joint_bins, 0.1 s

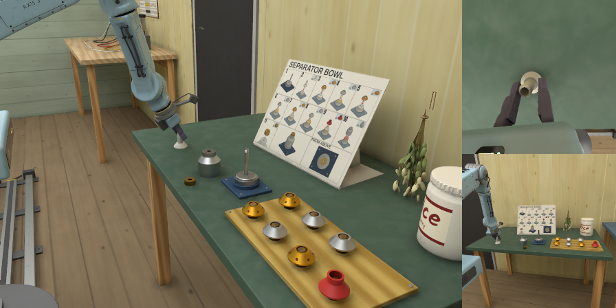R joints -3 59 9 103 40 -17 148, 653 94 34, 50 4 -87, 8 -100 0, 28. Torso joints 482. Base. Camera 285 -1022 449, 40 83 -38, 90 -43 0

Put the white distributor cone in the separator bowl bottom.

128 128 128 127 128 128 128 96 128 128 128 128
